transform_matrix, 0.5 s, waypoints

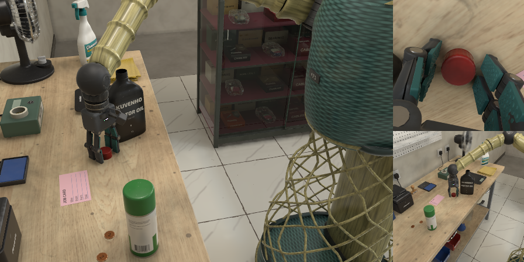R 842 -11 20, 0 0 -100, 76 65 1, 52. Camera 808 961 716, -20 -81 -56, -97 24 1
matrix: -0.648 0.762 0.004 0.842 0.762 0.648 0.005 -0.011 0.001 0.006 -1.000 0.020; gripper: 0.052

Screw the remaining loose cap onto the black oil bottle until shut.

matrix: -0.641 0.767 0.005 0.842 0.767 0.641 0.005 -0.012 0.000 0.007 -1.000 0.017; gripper: 0.031
